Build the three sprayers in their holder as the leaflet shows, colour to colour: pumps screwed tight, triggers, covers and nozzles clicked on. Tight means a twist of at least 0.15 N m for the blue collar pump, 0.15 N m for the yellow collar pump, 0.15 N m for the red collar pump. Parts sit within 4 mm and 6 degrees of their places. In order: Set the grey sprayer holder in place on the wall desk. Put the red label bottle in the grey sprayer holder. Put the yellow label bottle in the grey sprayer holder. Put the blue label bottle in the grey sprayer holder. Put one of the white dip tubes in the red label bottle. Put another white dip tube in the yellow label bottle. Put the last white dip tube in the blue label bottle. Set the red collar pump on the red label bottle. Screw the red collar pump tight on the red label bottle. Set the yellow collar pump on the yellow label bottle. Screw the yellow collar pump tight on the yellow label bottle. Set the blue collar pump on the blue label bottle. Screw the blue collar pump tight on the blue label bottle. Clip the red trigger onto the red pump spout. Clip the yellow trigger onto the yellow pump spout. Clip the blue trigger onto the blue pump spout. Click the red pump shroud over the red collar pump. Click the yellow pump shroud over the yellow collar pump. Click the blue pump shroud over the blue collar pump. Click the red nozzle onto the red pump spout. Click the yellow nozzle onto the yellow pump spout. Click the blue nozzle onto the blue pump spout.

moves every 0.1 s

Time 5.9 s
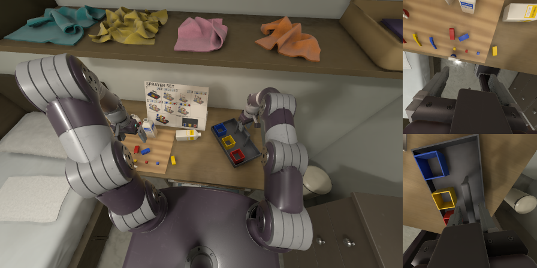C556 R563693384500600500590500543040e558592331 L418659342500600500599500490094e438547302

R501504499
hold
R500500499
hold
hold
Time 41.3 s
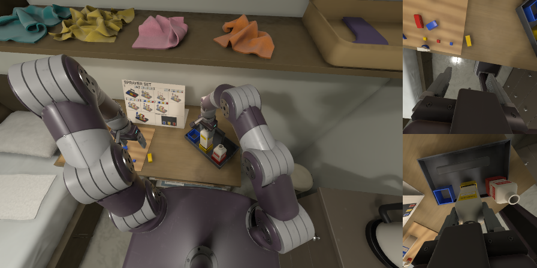C556 R506682368499600499572500430055e524578321 L420660336500600500599500490083e439546299

R501506499
R501506498
R501505498
R501503499
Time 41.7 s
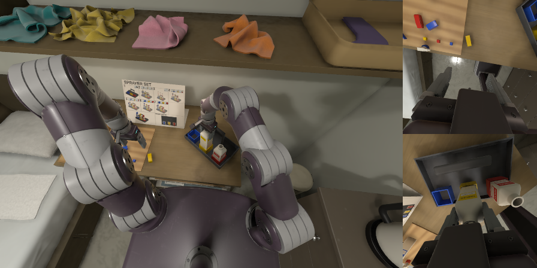C556 R506685368499600500572500430055e524579322 L420660336500600500599500490083e439546299

hold
R501500499
hold
hold
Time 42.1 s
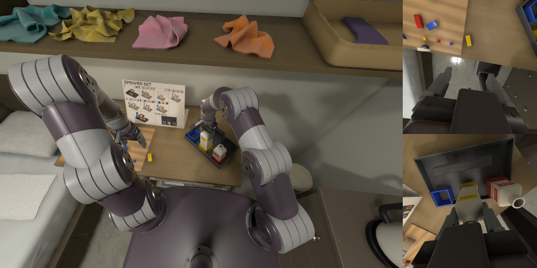C556 R506686368499600500572500430055e524580322 L420660336500600500599500490083e439546299

hold
R500506499
R500515499
R501521498
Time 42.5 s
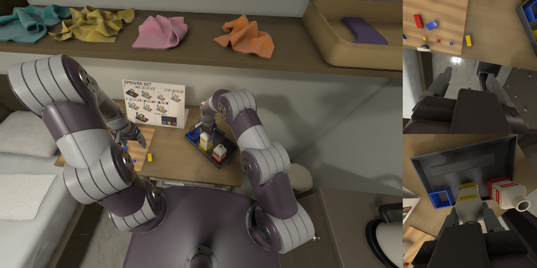C556 R506690368500600499572500430055e524583323 L420660336500600500599500490083e439546299

R501521498
R501517498
R501511499
R501505499
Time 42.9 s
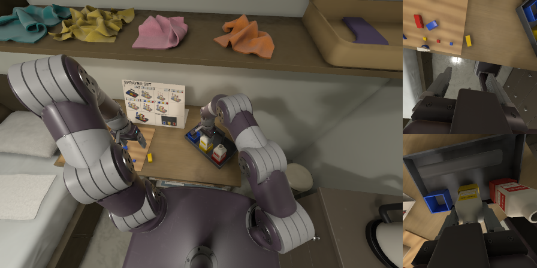C556 R506697368499600500572500430055e523588325 L420660336500600500599500490083e439546299

R501502498
hold
hold
hold
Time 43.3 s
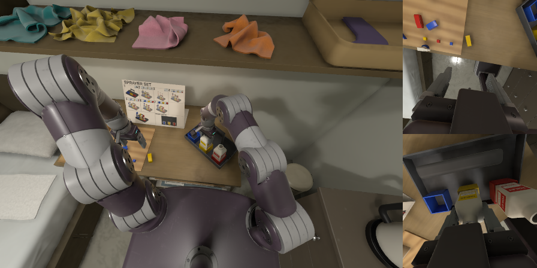C556 R506698368499600500572500430055e523589325 L420660336500600500599500490083e439546299

R501500499500500500520
hold
hold
hold
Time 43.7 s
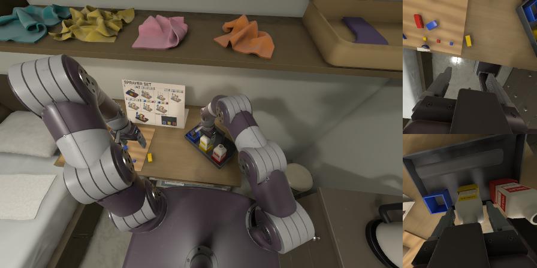C556 R506698368499600500572500430075e523589325 L420660336500600500599500490083e439546299

R501492499 L502501504500500500497
R501481499 L503504514
R500469500 L504508525
R500459500 L505512534
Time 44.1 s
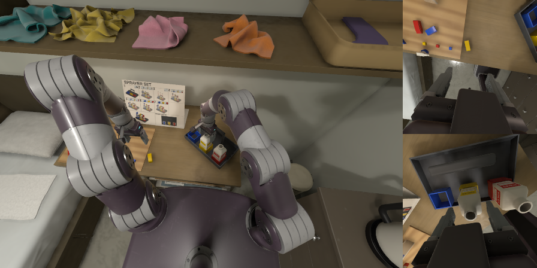C556 R506690368499600500572501430075e524583323 L421663342500600500599500490080e438549304

R501454499 L506514538
R501452499 L507513539
R501456500 L506511535
R501465499 L505509527
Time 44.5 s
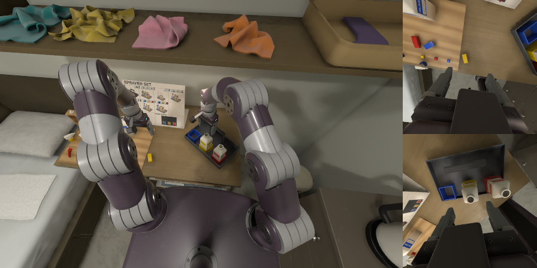C556 R506669368499600500571501430075e526570317 L423669360500600499599500490080e438558316

R501478499 L503506517
R501490499 L502502507
L501499501
hold
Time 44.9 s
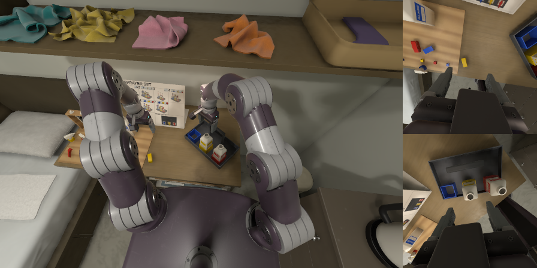C556 R506665368499600500571500430075e527567315 L424671364500600500599500490080e439561319

hold
B500503500
B500513500
B500526500
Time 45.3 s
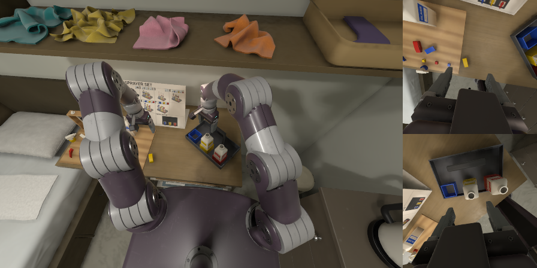C556 R505665368499600500571501430075e525568315 L423670364499600500599501490080e437561319

L496501500500500500500 B500537500
R494499499 B500547500
L497500499 B500554500
B501557500
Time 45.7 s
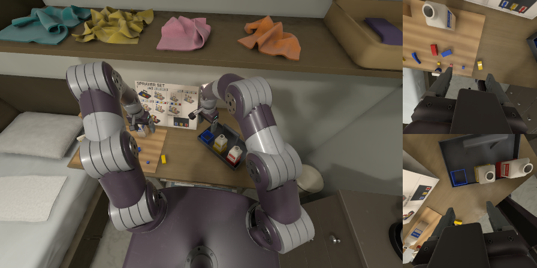C556 R506665368499600500572500430075e526567315 L424671364500600500599500490080e438561319

B501556500
B500553500
B500546500
R502499498500500500500 B500536500
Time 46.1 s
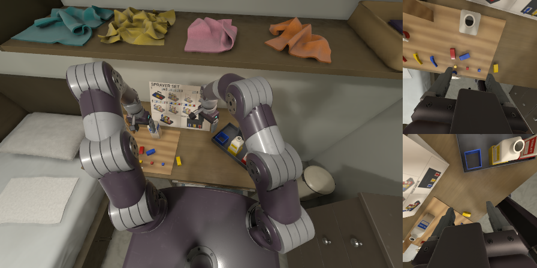C556 R507665367500600500571500430075e530567315 L425671364500600500599500490080e442561319

R503499498 B500523500
B500510500
hold
hold
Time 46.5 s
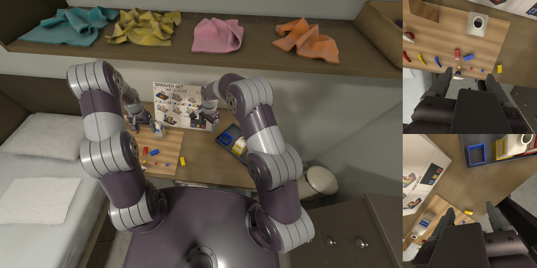C556 R507665367500600500571500430075e527567315 L425670364500600500599500490080e439561319

R500499499
hold
hold
hold
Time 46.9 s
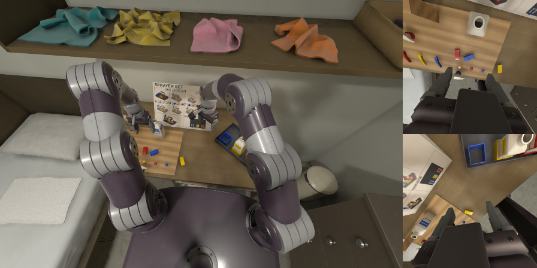C556 R506665368500600500572500430075e527568315 L424671364500600500599500490080e439561319

hold
hold
hold
L502502514
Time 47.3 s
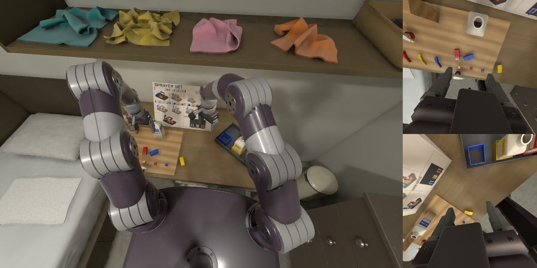C556 R506665368500600500571500430075e526568315 L424671364500600500599500490080e438561319

L504506531
L506508544
L507509551
L506512544
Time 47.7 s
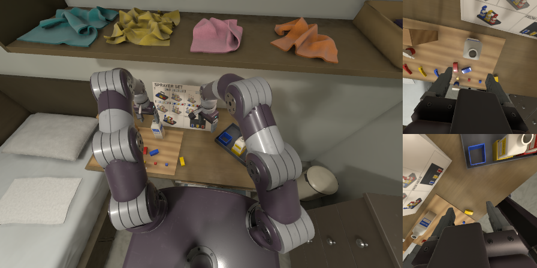C556 R506665367500600500572500430075e526568315 L426675384500600499599500490080e440573329

L505514532
L503514518
L502513507
L502508502
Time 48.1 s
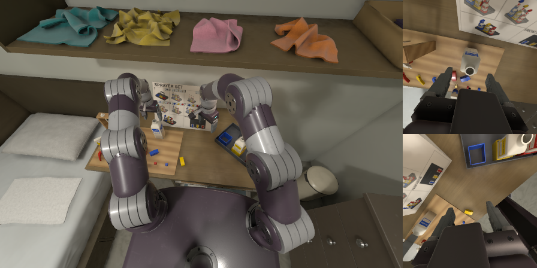C556 R506665367500600500572500430075e526567315 L427681391500600499599500490080e440583336

L501504500
hold
hold
hold
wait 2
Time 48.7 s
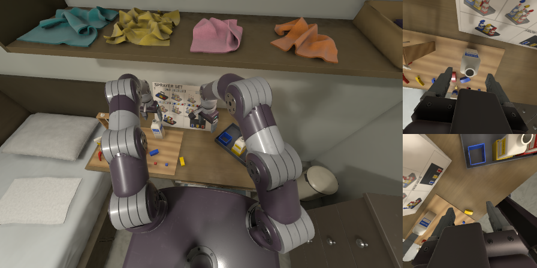C556 R506665367500600500572500430075e526568315 L427682392500600500599500490080e440584336

L501507498
L501516498
L501523499
L501527500
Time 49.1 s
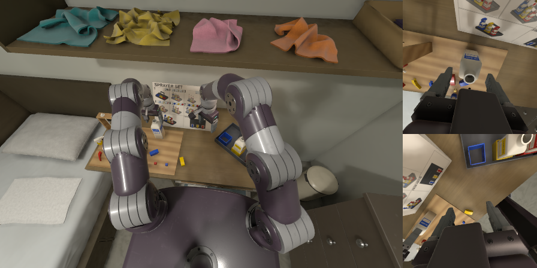C556 R506665367500600500572500430075e526568315 L427689392500600500599500490080e440589337

L501525499500500499500
L501519499
L501511498
L501505498
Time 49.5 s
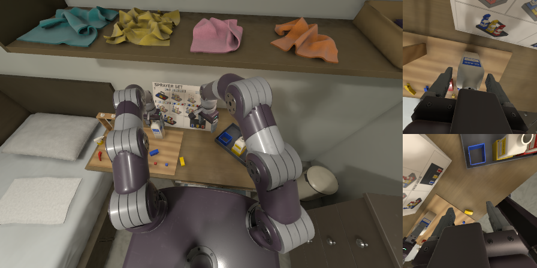C556 R506665367500600500572500430075e526567315 L427698392501600500599499490080e439596339

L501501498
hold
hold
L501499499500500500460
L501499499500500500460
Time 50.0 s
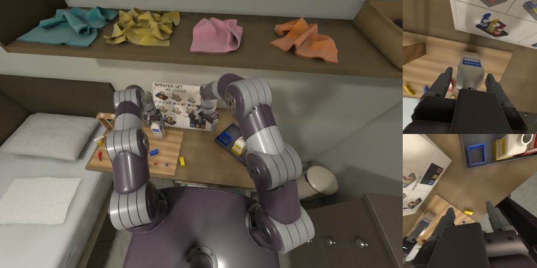C556 R506665367500600500572500430075e526568315 L427699392501600500599499490068e439596339

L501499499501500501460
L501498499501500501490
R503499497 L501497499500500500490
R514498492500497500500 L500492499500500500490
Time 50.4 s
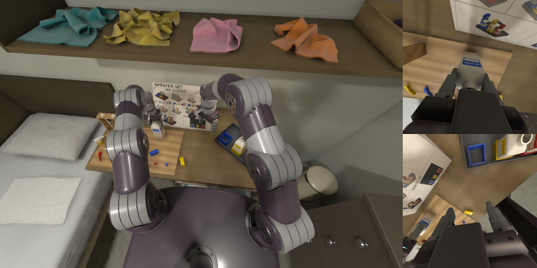C556 R507665367500600500572500430075e527567315 L427698392500600500599500490055e439596339

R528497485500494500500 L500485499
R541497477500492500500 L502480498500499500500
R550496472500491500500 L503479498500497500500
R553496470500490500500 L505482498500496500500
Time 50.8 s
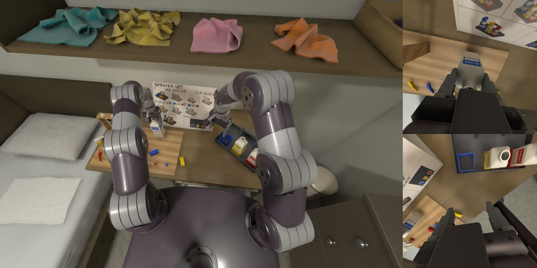C556 R523664359499600500579501439075e536559310 L427691392500600500600500492056e440590338

R553496470500489500500 L508486498500496500500
R552496471500489499500 L512489498500495500490
R553496471499490499500 L516491497499495500490
R553496471499490499500 L521492497500493500490
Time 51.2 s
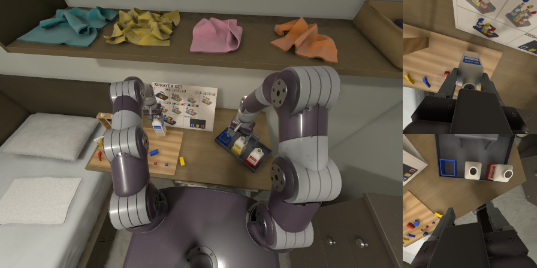C556 R546663346499600500588501453075e548552303 L432686391500600500600500499055e442586337

R553496471500489499500 L527495496500492500500
R553497470499489499500 L530496496500491500500
R553497470499490499500 L532498495500490500500
R553497471500490499500 L533499496500490500500
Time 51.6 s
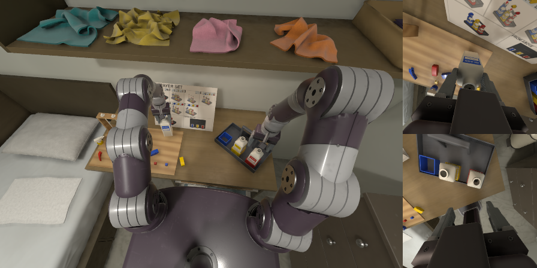C556 R569662334499600500595501468075e560548296 L444685390500600500599500513055e450583337

R553497471500490499500 L534500495500490499500
R553496471499489498500 L534500496500490499500
R551496471499489498500 L532499496500491500500
R542497476499492499500 L526498496500492500500
